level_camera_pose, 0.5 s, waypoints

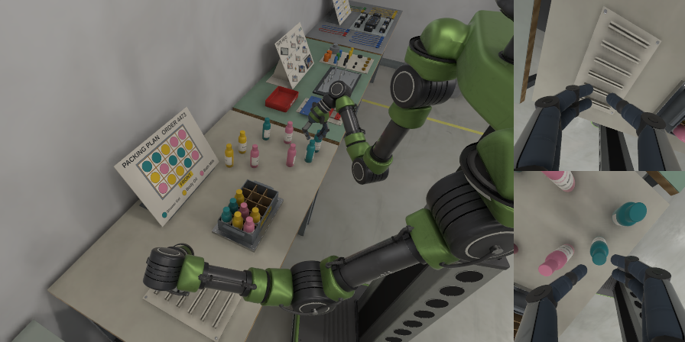R 298 860 1077, 0 100 1, 98 0 21, 34, tips 0 -26 145, 12 25 147, -12 25 146. L -165 847 380, 0 100 0, 12 0 99, 19, tips 0 19 145, 12 -17 147, -12 -18 147. Base. Camera 1018, 3 71 70, 100 -4 0
R574715519500600501598500521034t500500500i500500500m500500500 L459712345500600500512500599019t500500500i500500500m500500500 B500500500

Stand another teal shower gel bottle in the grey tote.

R574725520500600500598500520020t500507498i500494498m500495499 L459712345500600501512500599019m500501500
